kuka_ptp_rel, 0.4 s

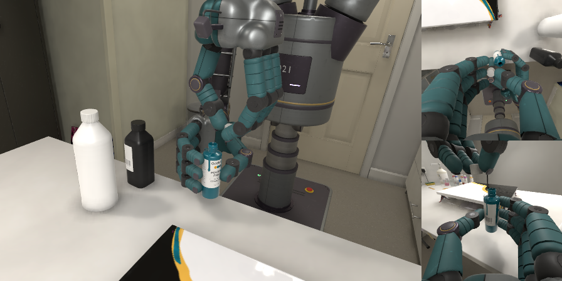R joints -12 92 -25 101 -13 -96 92, 804 1 869, 91 42 -7, 42 -91 1, 31, tips 0 -31 231, 37 28 234, 0 28 234, -37 29 234. L joints -22 61 -18 75 -5 49 100, 804 34 995, 1 0 -100, -9 -100 0, 18, tips 0 22 230, 37 -19 233, 0 -25 235, -37 -19 233. Torso joints 219. Camera 1301 235 1199, -82 -39 -42, -46 89 6

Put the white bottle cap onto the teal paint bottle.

R: PTP_REL {A1 -0.15, A2 -0.18, A3 -0.14, A4 0.26, A5 -0.13, A6 0.27, A7 -0.18}
R: GRIP(16.1)
L: PTP_REL {A1 0.02, A2 0.18, A3 0.11, A4 0.39, A5 -0.23, A6 -0.70, A7 -0.62}
L: GRIP(3.3)
L: SET_thumb({thumb_x 0.0, thumb_y 4.7, thumb_z 2.4})
L: SET_index({index_x 0.0, index_y -1.7, index_z 1.1})
L: SET_middle({middle_x 0.0, middle_y -0.9, middle_z 1.0})
L: SET_ring({ring_x 0.0, ring_y -1.0, ring_z 1.1})
